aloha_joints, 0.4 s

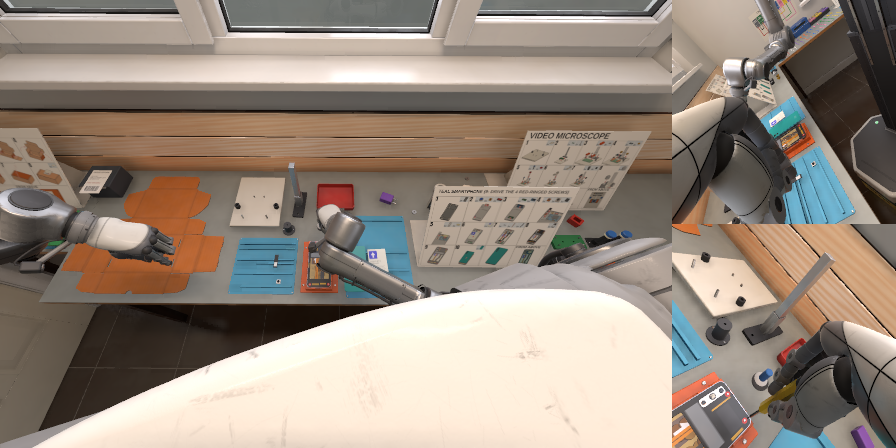R joints 1 15 -43 111 -17 -73 44, 488 -112 124, 5 -4 -100, 100 6 5, 4, tips 17 38 134, 26 59 135, 8 58 135, -11 38 70. L joints 53 78 -88 96 -38 57 67, 452 300 272, -6 -17 -98, 31 94 -17, 0, tips 23 -48 87, 19 -52 135, 6 -47 80, -11 -44 71. Torso joints 911. Base. Head -18 60. Camera 118 -18 829, 47 -16 -87, -31 -95 0
[0.924, 1.368, -1.532, 1.669, -0.657, 0.997, 1.167, 0.00, 0.023, -0.048, 0.087, 0.019, -0.052, 0.135, 0.006, -0.047, 0.080, -0.011, -0.044, 0.071, 0.015, 0.265, -0.752, 1.939, -0.300, -1.277, 0.768, 0.04, 0.017, 0.038, 0.134, 0.026, 0.059, 0.135, 0.008, 0.058, 0.135, -0.011, 0.038, 0.070, 0.911, 0.000, 0.000, 0.000, -0.315, 1.046]

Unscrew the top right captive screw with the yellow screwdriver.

[0.924, 1.367, -1.532, 1.669, -0.657, 0.997, 1.167, 0.00, 0.023, -0.048, 0.087, 0.018, -0.052, 0.135, 0.006, -0.047, 0.080, -0.011, -0.044, 0.071, 0.007, 0.263, -0.757, 1.916, -0.318, -1.248, 0.779, 0.00, 0.020, 0.055, 0.128, 0.024, 0.050, 0.132, 0.006, 0.048, 0.130, -0.011, 0.038, 0.070, 0.911, 0.000, 0.000, 0.000, -0.313, 1.046]
